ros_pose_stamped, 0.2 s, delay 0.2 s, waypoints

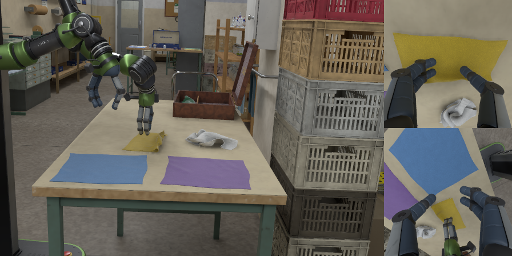R 442 -233 1033, 0 0 -100, -94 34 0, 46, tips 0 -32 146, 12 31 147, -12 31 147. L 527 -10 901, 0 0 -100, 7 100 0, 46, tips 0 32 146, 12 -31 147, -12 -30 147. Base. Camera 808 -1473 1286, -7 97 -25, 99 9 5
right_pose: {position: {x: 0.4418, y: -0.2333, z: 1.0325}, orientation: {x: 0.573, y: -0.819, z: 0.001, w: 0.003}}
right_gripper: {position: 0.0459}
right_thumb: {thumb_x: 0.0000, thumb_y: -0.0321, thumb_z: 0.1456}
right_index: {index_x: 0.0115, index_y: 0.0308, index_z: 0.1466}
right_middle: {middle_x: -0.0115, middle_y: 0.0309, middle_z: 0.1467}
left_pose: {position: {x: 0.5274, y: -0.0102, z: 0.9012}, orientation: {x: -0.033, y: -0.999, z: 0.000, w: 0.002}}
left_gripper: {position: 0.0456}
left_thumb: {thumb_x: 0.0000, thumb_y: 0.0321, thumb_z: 0.1456}
left_index: {index_x: 0.0115, index_y: -0.0306, index_z: 0.1466}
left_middle: {middle_x: -0.0115, middle_y: -0.0305, middle_z: 0.1469}
base: {forward: 0.0000, left: 0.0000, turn_left: 0.000}

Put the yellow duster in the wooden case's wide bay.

right_pose: {position: {x: 0.4416, y: -0.2329, z: 1.0321}, orientation: {x: 0.575, y: -0.818, z: 0.000, w: 0.001}}
right_gripper: {position: 0.0463}
right_thumb: {thumb_x: 0.0000, thumb_y: -0.0326, thumb_z: 0.1457}
right_index: {index_x: 0.0115, index_y: 0.0305, index_z: 0.1466}
right_middle: {middle_x: -0.0115, middle_y: 0.0308, middle_z: 0.1467}
left_pose: {position: {x: 0.5283, y: -0.0094, z: 0.8749}, orientation: {x: -0.011, y: -1.000, z: 0.000, w: 0.001}}
left_gripper: {position: 0.0457}
left_thumb: {thumb_x: 0.0000, thumb_y: 0.0318, thumb_z: 0.1457}
left_index: {index_x: 0.0115, index_y: -0.0291, index_z: 0.1465}
left_middle: {middle_x: -0.0115, middle_y: -0.0302, middle_z: 0.1469}
base: {forward: 0.0000, left: 0.0001, turn_left: 0.000}
